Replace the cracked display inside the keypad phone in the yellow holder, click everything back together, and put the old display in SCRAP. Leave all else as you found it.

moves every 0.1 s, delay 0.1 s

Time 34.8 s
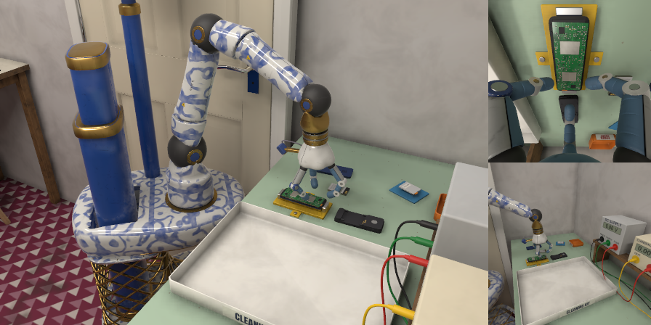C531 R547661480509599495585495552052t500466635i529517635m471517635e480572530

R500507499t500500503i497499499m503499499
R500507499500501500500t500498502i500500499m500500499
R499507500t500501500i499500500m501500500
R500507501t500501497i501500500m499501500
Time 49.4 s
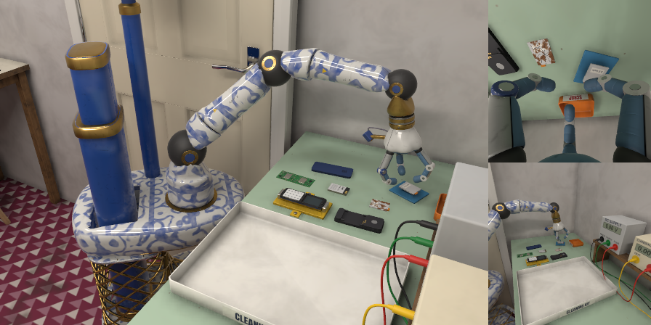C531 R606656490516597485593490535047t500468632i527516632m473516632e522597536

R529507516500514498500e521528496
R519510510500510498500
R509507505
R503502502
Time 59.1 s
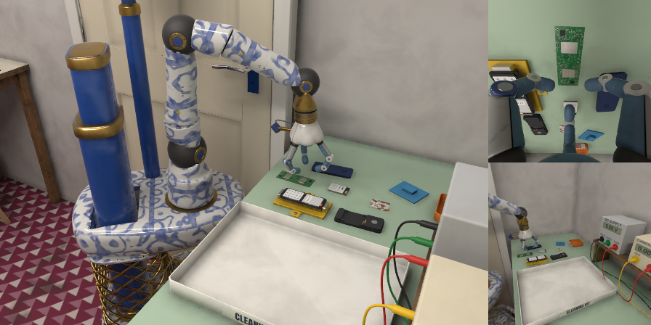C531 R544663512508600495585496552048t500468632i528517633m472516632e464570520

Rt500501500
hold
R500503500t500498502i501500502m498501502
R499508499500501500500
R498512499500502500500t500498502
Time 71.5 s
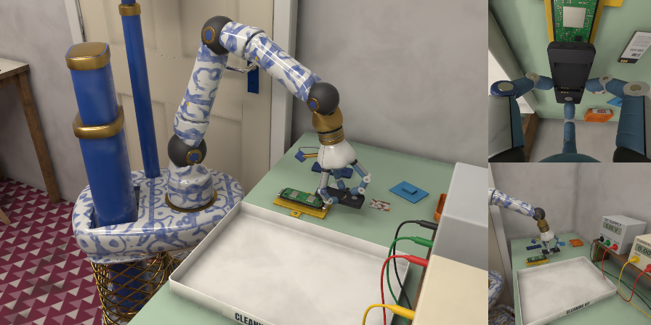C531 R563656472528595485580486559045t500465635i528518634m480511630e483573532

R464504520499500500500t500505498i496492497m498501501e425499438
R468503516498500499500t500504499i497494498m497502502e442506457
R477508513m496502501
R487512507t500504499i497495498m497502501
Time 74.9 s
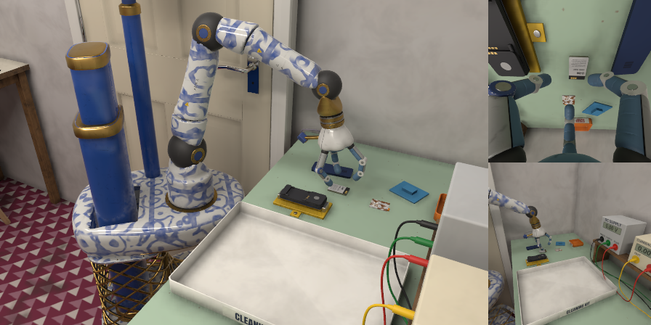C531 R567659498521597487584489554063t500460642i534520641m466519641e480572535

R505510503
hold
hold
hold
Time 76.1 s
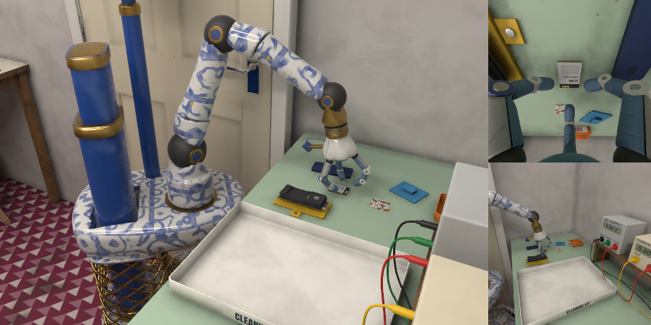C531 R569667499522597488584488553048t500466635i527516632m473516633e487575539

R500506500t500500501i497498499m503498499
R500506500t500499501i500499500m501500500
R500507500t500500501i499499500m501499499
R500507500t500502498i501501501m499501500
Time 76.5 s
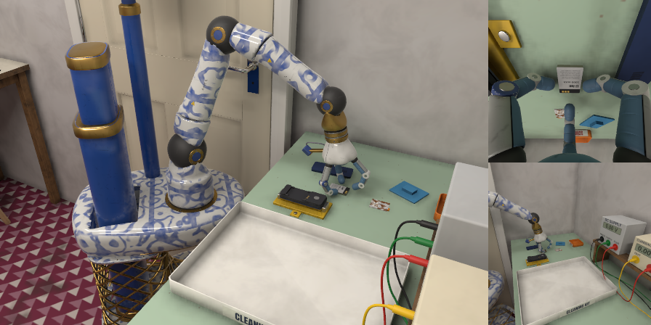C531 R569670499521597488584488553046t500467635i526515632m474515632e489576539

R500504500
hold
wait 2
R500501500500501500500t500504500i496498500m504498500
R500500500t500509500
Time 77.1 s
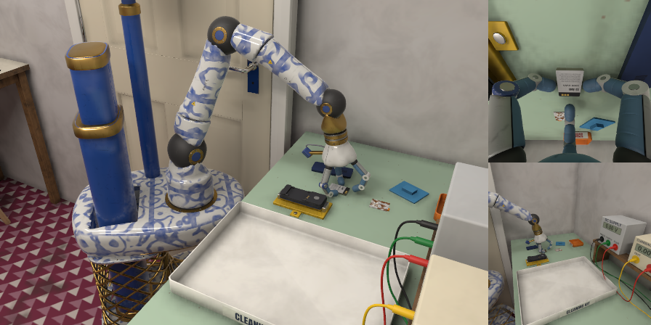C531 R569671499521597488584488553045t500469632i526515632m473516632e490576540

hold
Rt500502500i496498500m504497500
Rt500498500i500499500
Rt500499499m501499500
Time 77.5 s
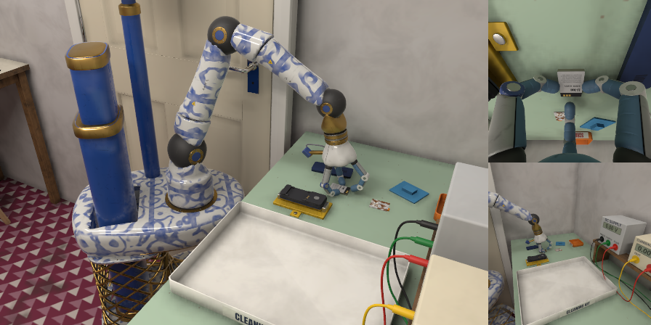C531 R569671499521597488584488552036t500474633i523515633m478513632e490576540

Rt500502498i498497498m501499499
Rt500505498i495496497m504498498
hold
Ri494495497
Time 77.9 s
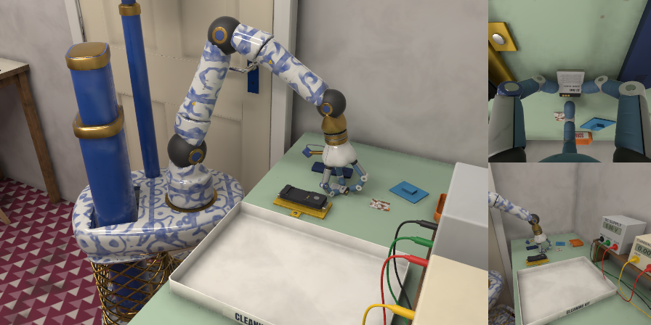C531 R569671499521597488584488552034t500474632i523515632m481511631e490576540

hold
hold
hold
hold
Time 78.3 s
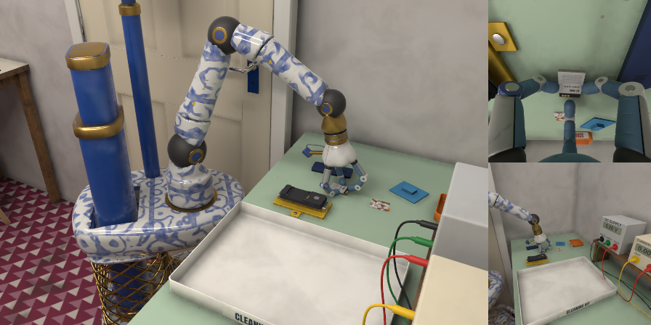C531 R569671499521597488584488552032t500474633i522516632m483510630e490576540

R500499500
R500497500
R500492500
R500486500
R500483500t500505498i496493498
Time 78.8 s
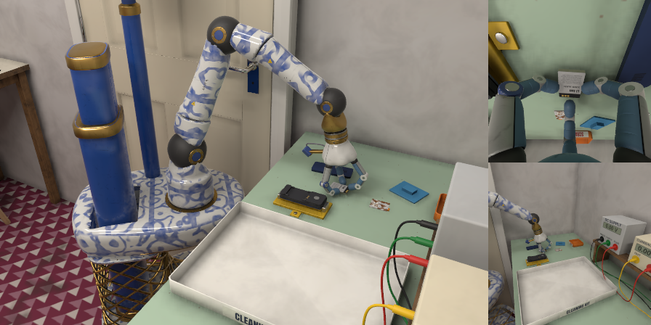C531 R569670499521597488584488552032t500474633i522516632m483510630e489576539

R500483500
R500487500
hold
hold
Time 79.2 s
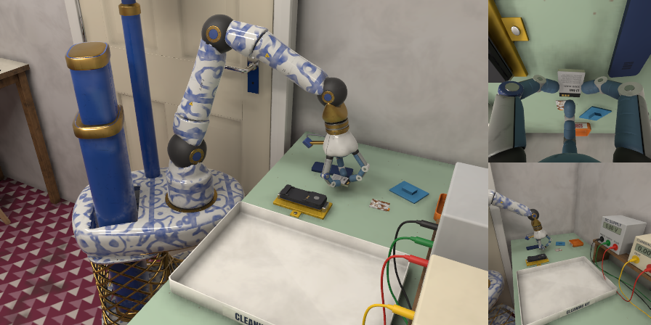C531 R569663499521597488584488552032t500474633i522515633m483510630e486574538

R500500500
hold
R499495499
R496486498
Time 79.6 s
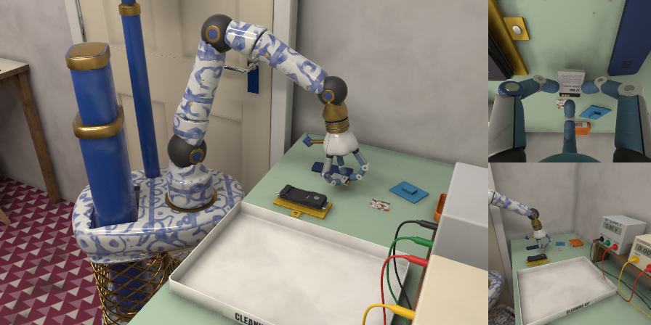C531 R569663499521597488584488552032t500474633i522515633m483510630e486574538

R486482494499499500500
R472486487498498499500
R460493481498498498500
R457498479499498498500
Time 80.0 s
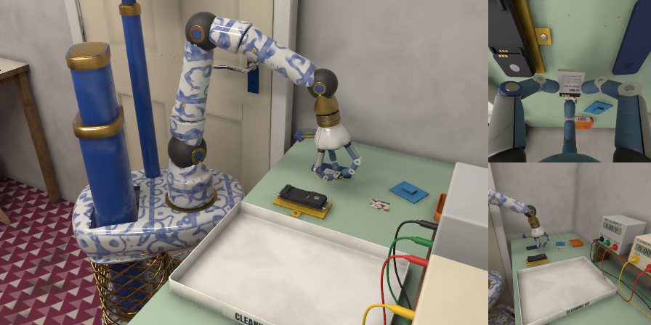C531 R562657496522597487584488554032t500474633i522515633m483510630e476571532

R457501479498498498500t500505497i496493496
R458502480498498499500
R466505484498499499500e460509472
R479511489
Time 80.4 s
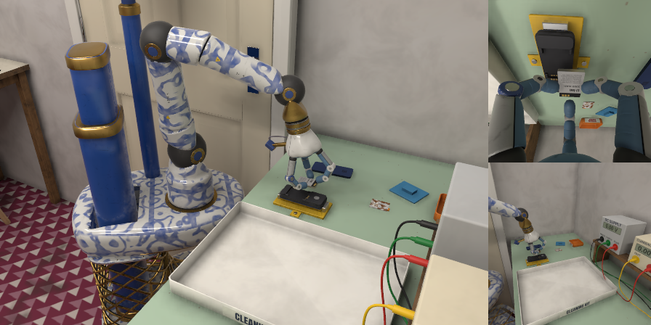C531 R542658487526595486581486557032t500474633i522515633m483510630e452572511

R490512495499500500500
R496507499
hold
R500499500500500501500
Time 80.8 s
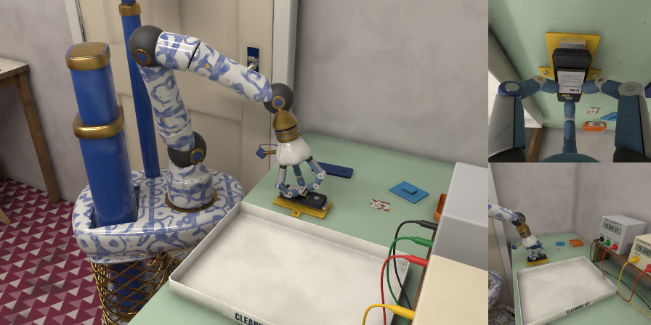C531 R539661485527595485581486557032t500474633i522515633m483510630e446573507

hold
R500500500
R500501500
R501502499500501500500
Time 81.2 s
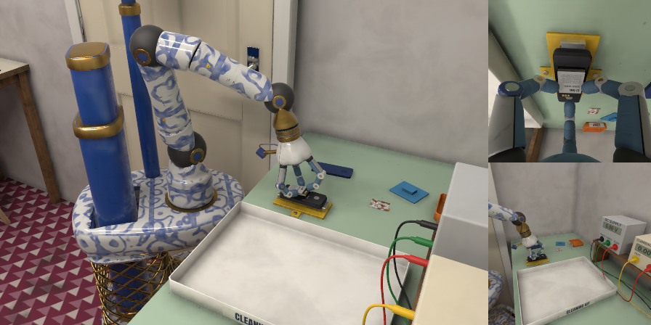C531 R538661485526595485581487557032t500474633i522515633m483510630e447573507

R501503499
R501504500500501501500
R500504501
R499502501
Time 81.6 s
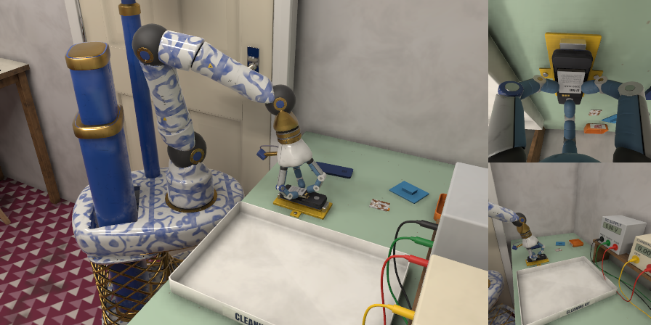C531 R539663484525595484582487556032t500474633i522515633m483510630e448573508

R498502500
R499502500
R500502500
hold
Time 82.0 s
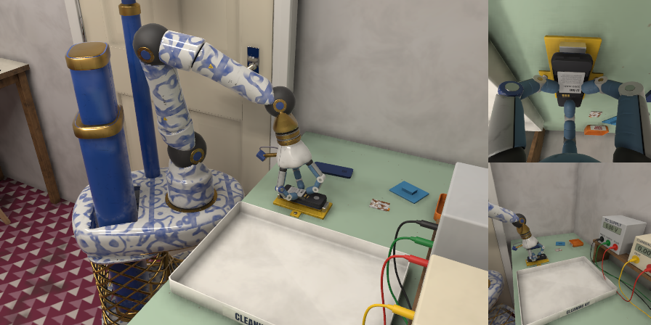C531 R538664485525595484582488556032t500474633i522515633m483510630e449573508

Ri497492497
hold
hold
hold
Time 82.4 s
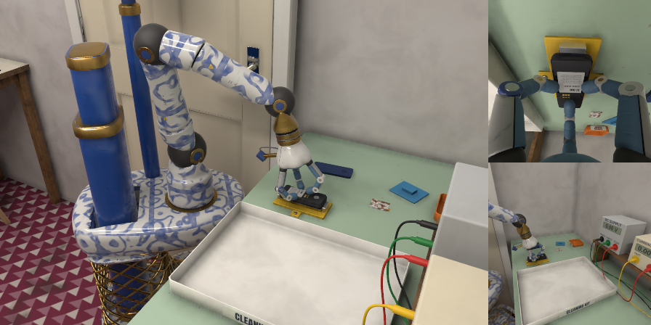C531 R538664485525595484582488556032t500474633i523515633m483510630e449573509

Rt500503499i498496499
Rt500501500i499500500
Rt500499500i501501500m499501500
Rt500498500i502501500m498501500
Rt500497500i503501500m497502500
Rt500496500i504501500m497502500
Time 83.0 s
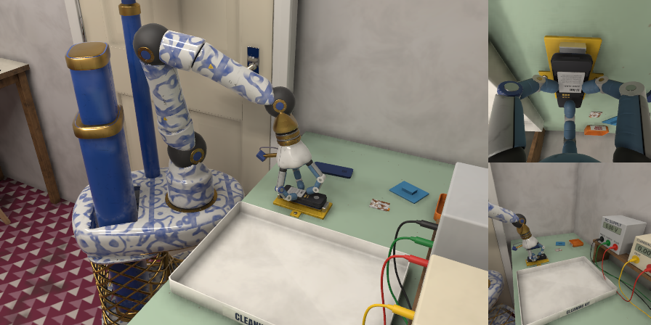C531 R538664485525595484582488556035t500473633i524516633m482511630e449573509

Ri504502500
Ri504502500m498501500
hold
Ri500498500m495503502
Rt500499500m497501502
